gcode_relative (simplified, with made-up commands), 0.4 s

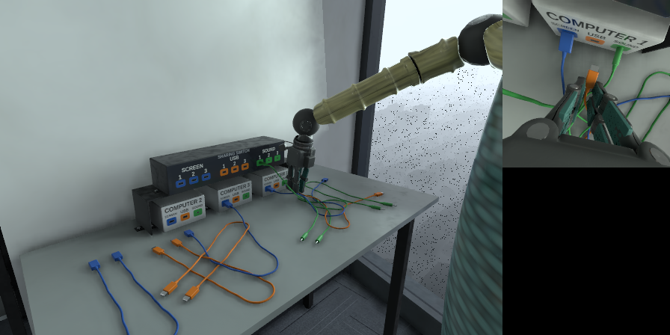R 836 -298 48, 17 2 -99, 9 -100 0, 15. Camera 79 353 430, 81 -50 -30, -53 -85 -2

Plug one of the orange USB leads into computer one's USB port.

G91 G1 X15.0 Y8.5 Z-12.0 A-0.1 B-0.3 C2.3 S0.0
